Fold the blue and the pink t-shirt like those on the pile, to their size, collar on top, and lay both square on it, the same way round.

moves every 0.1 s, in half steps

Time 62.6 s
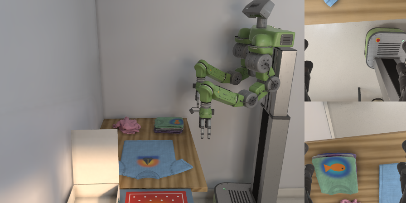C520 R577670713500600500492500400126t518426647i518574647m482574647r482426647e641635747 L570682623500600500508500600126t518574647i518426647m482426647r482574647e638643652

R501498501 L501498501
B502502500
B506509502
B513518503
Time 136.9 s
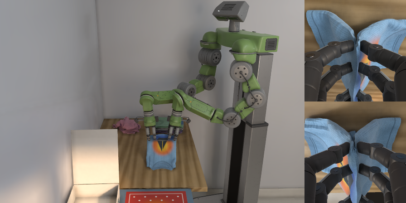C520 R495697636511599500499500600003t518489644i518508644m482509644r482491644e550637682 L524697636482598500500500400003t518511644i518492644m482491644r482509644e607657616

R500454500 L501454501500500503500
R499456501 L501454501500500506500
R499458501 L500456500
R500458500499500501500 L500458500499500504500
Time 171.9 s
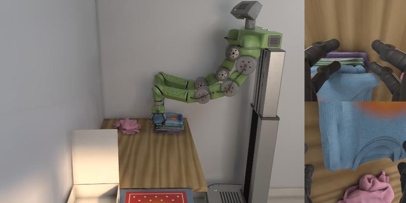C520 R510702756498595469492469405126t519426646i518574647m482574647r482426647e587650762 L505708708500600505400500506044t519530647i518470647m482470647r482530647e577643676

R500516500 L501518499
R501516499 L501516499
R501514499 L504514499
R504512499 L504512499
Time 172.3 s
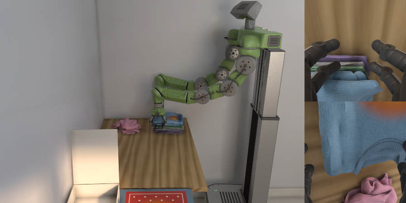C520 R509705756498595469492469405126t519426646i518574647m482574647r482426647e587651762 L505712708500600505400500506044t519530647i518470647m482470647r482530647e577644676

R504508499 L504510499
R504508499 L501510499
hold
R501500499 L501500499
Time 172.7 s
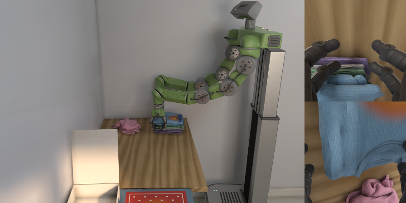C520 R510707756498595469492469405126t519426646i518574647m482574647r482426647e588652762 L505714708500600505400500506044t519530647i518470647m482470647r482530647e577644676

hold
hold
R503498497 Lt500499500m500501500r500499500
R503498494 L504498501
R501498493 L506498503
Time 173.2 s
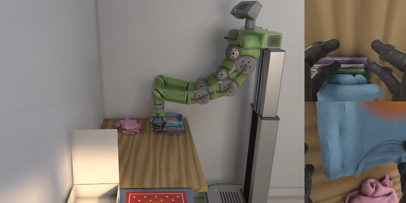C520 R510707756498595469492469405126t519426646i518574647m482574647r482426647e588652761 L506714708500600505400500506043t519529647i518470647m482471647r482529647e577645676

R501498490 L506498503
R501498490 L506498503
R503498489 L507498504
R501496487 L507498504
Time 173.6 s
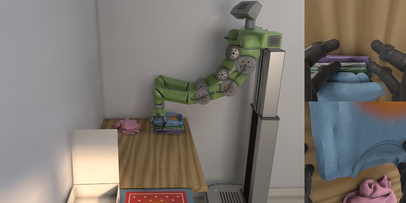C520 R510707754498595469492469405126t519426646i518574647m482574647r482426647e588652761 L506714709500600505400500506043t519529647i518470647m482471647r482529647e578645676

R501496487 L507498504
R501498487 L509498506
R503498486 L509498506
R503498486 L510498504
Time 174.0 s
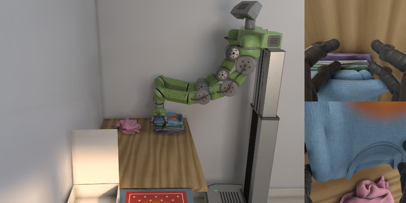C520 R509707751497595469492469405126t519426646i518574647m482574647r482426647e588652760 L507713710500600505400500506043t519529647i518470647m482471647r482529647e579645677

R501498487 L510498504
R501498487 L507498504
R501496487 L506498506
R501498490 L507498504
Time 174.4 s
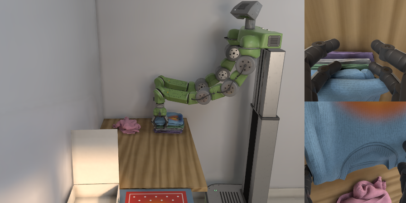C520 R509707749497595469492469405126t519426646i518574647m482574647r482426647e588652759 L509713712500600505400500506043t519529647i518470647m482471647r482529647e579646677

R501498490 L507498504
R503498491 Lm500499500
R501498493 L504498501
L504498501500500500500
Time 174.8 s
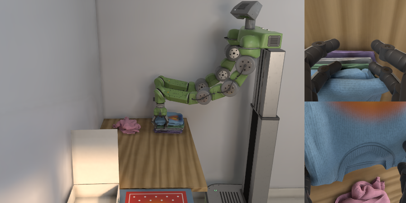C520 R509707748497595470492469405126t519426646i518574647m482574647r482425646e588652758 L509713712500600505400500506043t519529647i518470647m482472647r482529647e580646677

hold
Rr500502500
Rr500503501
Li500501500r500499500
R504498501 L503498497i500501499
R504498504 L501498496
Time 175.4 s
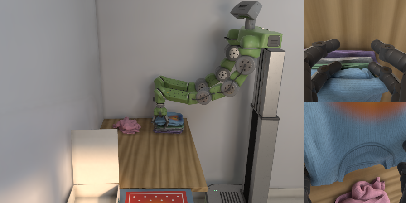C520 R509707748497595470492469405126t519426646i518574647m482574647r482426646e588652758 L509713712500600505400500506042t519529647i518471647m482471647r482529647e580646677

R503498506 L501498493
R503496508r500502501 L501498490
R503496508 L501496490
R503494508r500499500 L501494490
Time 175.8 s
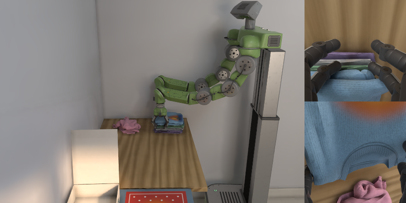C520 R509706750497595469492469405126t519426646i518574647m482574647r482427647e588652759 L509713711500600505400500506042t519529647i518471646m482471647r482528647e580646677

R503494506 L501494490
R503492503t500501500i500498500m500499500r500500499 L501492490
R503488503499500499500i500499500 L501486490
R501482501 L503480491
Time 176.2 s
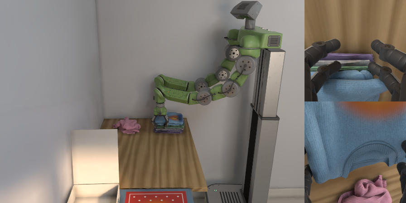C520 R509705751498595469492469405126t519427646i518573647m482573647r482427647e588652759 L509711709500600505400500506042t519529647i518471646m482471647r482528647e580646676

R503474500t500505502i500494502m500494502r500506502 L503472491
R503466500t500509503i500488504m500488504r500512504 L503466491
R503460500t500511503i500483504m500483504r500516504 L503458491
R503458500t500511503i500483504m500483504r500517504 L504456490
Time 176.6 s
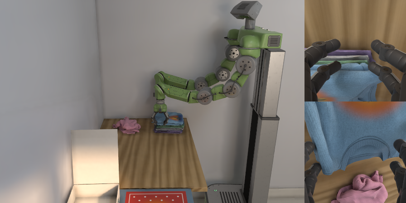C520 R509698751498595469492469405108t519436649i518560651m482560650r482440650e587650760 L509704707500600505400500506042t519529647i518471646m482471647r482528647e581645675

R501460499503500500500t500514502i500478503m500478503r500522503 L504460487500498500500
R501464499t500516501i500477501m500477501r500523501 L504464487500496500500
R499468496507500501500t500522499i500468497m500468497r500532497 L505468483499492501500
R496476496510500501500t500487495i500521494m500521494r500479494 L505476483499490501500
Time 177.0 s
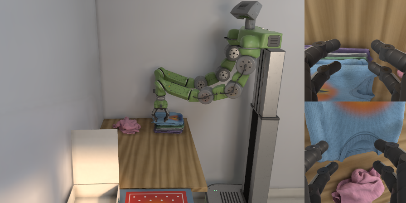C520 R509691751497596472492472404058t519457651i518531651m482531651r482469651e586648759 L509697705499600505400499502042t519529647i518471646m482471647r482528647e582644674

R499486496t500481496m500529495 L504486490
Rr500468496
hold
R503498500t500497499
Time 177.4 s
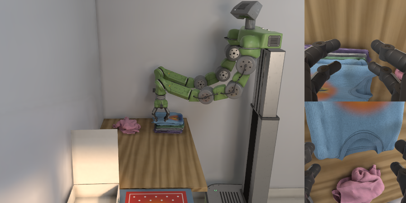C520 R509690751497597474492474404113t519435647i518564647m482564647r482436647e585647758 L510696704499600505400499501042t519529647i518471646m482471647r482528647e582643673

Rm500502499
Rt500500499
Rt500501500 L503498497
R500498497t500507500i500496500m500496500r500504500 L503496494t500499500m500501500
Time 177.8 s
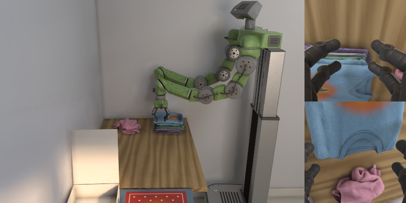C520 R509690751497597474492474404114t519435646i518565647m482565647r482436647e585647758 L510696704499600505400499501042t519529647i518471646m482471647r482528647e582643673

R496496496501500501500m500495500 L504494490500498500500
R491492494504500501500i500496500m500495500r500504500 L505492486500496503500
R489490492507500501500i500496500m500496500r500504500 L508492480500494503500
R486488489507500501500t500501500i500496500m500496500r500504500 L508490474499494501500
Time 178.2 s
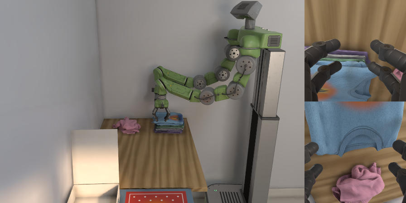C520 R506689750497597477492477403103t519441646i518560647m482559647r482441647e584646757 L511694701498600505400498498041t519528647i518471646m482472647r482528647e584644672

R481484488507500501500t500501500i500496500r500504500 L508488472499492501500
R480484489507500501500t500502500i500496500m500496500r500504500 L508486472499492501500
R479484488509500503500t500503500 L509486467499492501500
R477484486509500503500t500503500i500496500m500496500r500504500 L511484466500490503500
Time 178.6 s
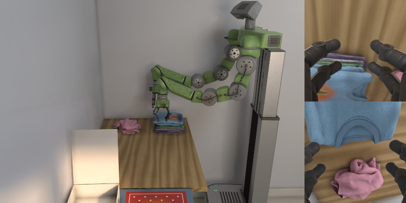C520 R501686747496598482493482402096t519444646i518556647m482555646r482445647e580642755 L512692695496600504400496492041t519528647i518471646m482472647r482528647e586645669

R476482485510502504500t500503500 L511484463500490503500
R476480485510502504500t500503500i500496500m500496500r500504500 L511482463499490501500
R476482485511500503500t500503500i500497500 L511484463499490501500
R474482486510500501500t500503500i500496500m500496500r500504500 L511484463499490501500
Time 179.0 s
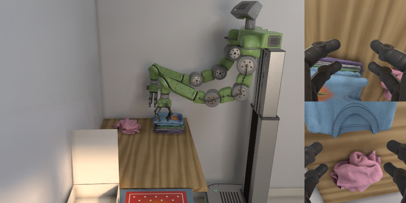C520 R496683744494599490492489401089t519447646i518552647m482551646r482449647e576638752 L514689687494600503401494484041t519528647i518471646m482472647r482528647e589646666

R474482486509500503500t500503500 L511484466499490501500
R477484486509500503500t500503500i500496500m500496500r500503500 L509484467499490501500
R479484488509500503500t500503500 L511486469499492501500
R481484490509500503500t500503500i500497500m500497500r500503500 L509488470499492501500
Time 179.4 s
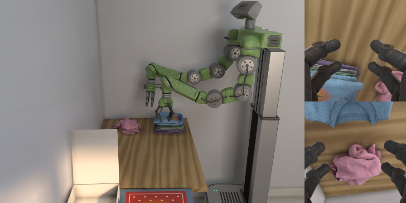C520 R490680742493600496492495400081t519451646i518548647m482548646r482452647e571633749 L515686680493600502403493478041t519528647i518471646m482472647r482528647e592646663

R483486492507500504500t500500501r500502500 L508488474499494501500
R487490490506500503500t500505500i500490500m500490500r500510500 L507488479499494501500
R490490493504500501500t500502500i500498500m500499500r500502500 L507490482499494501500
R493492496504500501500t500505500i500493500m500492500r500507500 L505494486
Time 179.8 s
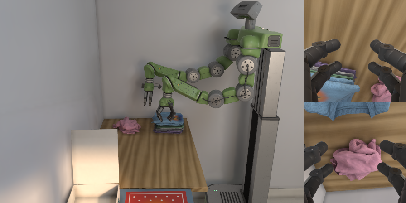C520 R487678741492600500492499400072t519454647i518542647m482543647r482457647e568630747 L516684676491600501404492474041t519528647i518471646m482472647r482528647e594645661

R497496497t500501500i500503500m500503500r500497500
Rt499500500m500503500
Rt500499500
R504498501
hold
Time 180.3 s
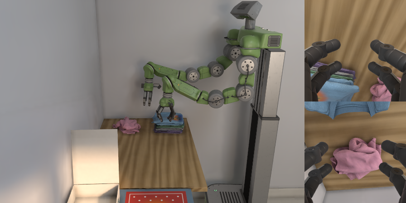C520 R486677740491600501492500400074t518455647i518545647m482545647r482455647e568629746 L516684675492600501404492474041t519528647i518471646m482472647r482528647e594645661

L503498500
R504498501
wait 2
R514496500 L503500503i500501501m500501500r500499500
R525494500500500503500 L501504504
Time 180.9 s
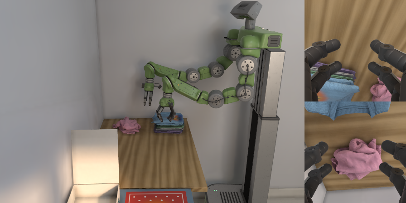C520 R488677740491600501492500400074t518455647i518545647m482545647r482455647e569630746 L516684676492600501404492474041t519528647i518471647m482472647r482528647e594645661

R537492499500500506500 L499506507i500501500
R542492499 L500508508500502500500t500499500
R548490499501500504500 L499508510
R549490498501500504500 L499510510500502497500
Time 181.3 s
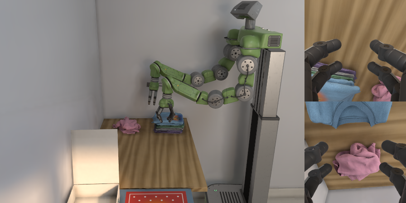C520 R496675740487599501492500400074t518455647i518545647m482545647r482455647e576637746 L515686677492600501404492475039t519528647i518472646m482472647r482528647e593646662

R555490498500500506500 L497512511500502497500
R561490498500500506500 L496514513t500499500i500501500m500501500r500499500
R565490499500500506500 L497514514500502500500
R566488498500500506500 L497512514500502497500
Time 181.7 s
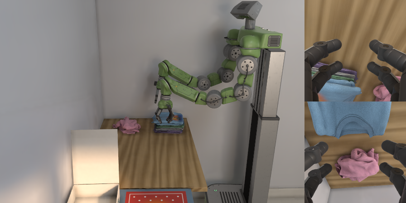C520 R508673740482598501492499400074t518455647i518545647m482545647r482455647e588644747 L514689680494600500403494476038t519527647i518473646m482473647r482527647e591646663

R569488498500500506500 L497514514500504497500
R571488496502500507500 L495514514i500501500m500501500r500499500
R572488498502500507500 L497516514500502497500
R571488496500498506500 L496514513500502497500t500499500
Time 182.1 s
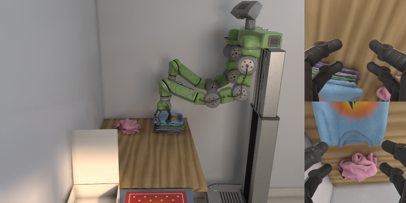C520 R523671739476597501493500400074t518455647i518545647m482545647r482455647e601650747 L513693683497600501403497478037t519527647i518474646m482474647r482526647e589646664

R569488498500500506500 L497516514
R568490496501500504500 L496514516500502500500
R566490498501500504500 L497514514499504499500
R564490498500500506500 L497512511i500501500m500501500r500499500
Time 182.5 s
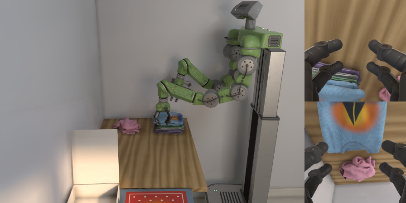C520 R536668739471596502493500400074t518455647i518545647m482545647r482455647e615652748 L512696686498600500402498480036t519526647i518474646m482474647r482526647e587646666

R558490498500500506500 L499514510501502499500
R552492498501500504500 L496512510501502499500
R548494496501498504500 L497510509
R542494497501498504500 L497508509
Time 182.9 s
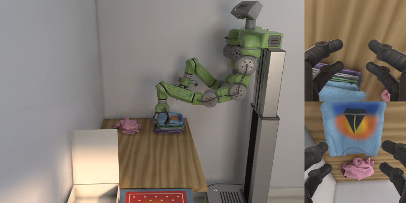C520 R546667738467594502494500400074t518455647i518545647m482545647r482455647e626654749 L511699688499600500402499481035t519526647i518475646m482475646r482525647e586646667

R537494499500500503500 L499506507500502500500
R530494498 L500506506
R518496498500500500500
Re521480504 L501500501
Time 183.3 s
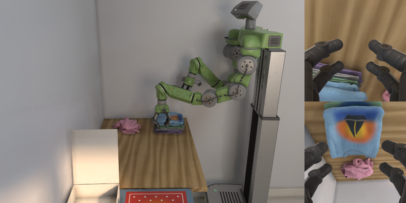C520 R551666738466594502494500400074t518455647i518545647m482545647r482455647e631655750 L511700689499600500402499482035t519526647i518475646m482475646r482525647e585646667

Re516482504
Re514482505
Re516482504
Re516482504
R501500499
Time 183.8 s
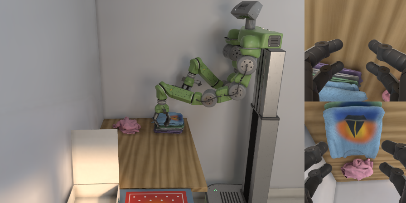C520 R551666738466594502494500400074t518455647i518545647m482545647r482455647e631655750 L511700689499600500402499482035t519526647i518475646m482475646r482525647e585646667

R501502499
hold
hold
hold
B503502498
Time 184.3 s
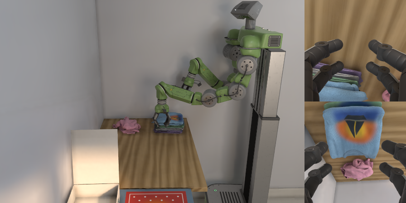C520 R551666738466594502494500400074t518455647i518545647m482545647r482455647e631655750 L511700689499600500402499482035t519526647i518475646m482475646r482525647e585646667

B510506491
B521513482
B533520473
B543525466
